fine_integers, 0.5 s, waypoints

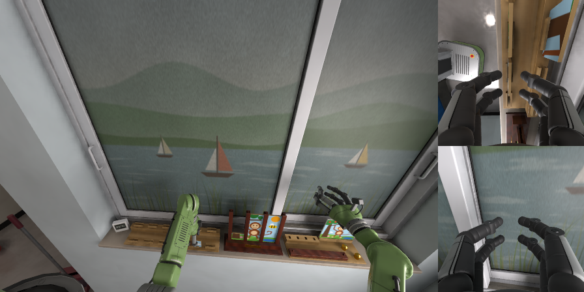R 701 -275 1265, 94 33 0, 33 -94 0, 25, tips 19 -21 146, 18 20 146, -18 20 146, -18 -20 147. L 518 277 978, 4 1 -100, 98 21 4, 31, tips 19 23 146, 18 -23 147, -18 -23 147, -18 23 147. Base. Camera 122 25 1725, 86 25 -45, 28 -96 0
70117,-27473,126470,-20410,-3465,-20385,2472,1857,-2060,14613,1842,2012,14613,-1842,1995,14624,-1842,-2019,14651,51772,27698,97816,19617,24191,509,3071,1855,2334,14638,1842,-2337,14663,-1842,-2337,14668,-1842,2331,14670,0,0,0

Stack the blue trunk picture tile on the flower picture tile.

70115,-27456,126475,-20396,-3475,-20406,2454,1857,-2069,14612,1842,2021,14608,-1842,2004,14619,-1842,-2030,14646,51785,27498,97280,19616,24191,509,2263,1855,1934,14638,1842,-1837,14663,-1842,-1837,14668,-1842,1831,14670,-6,1,-1
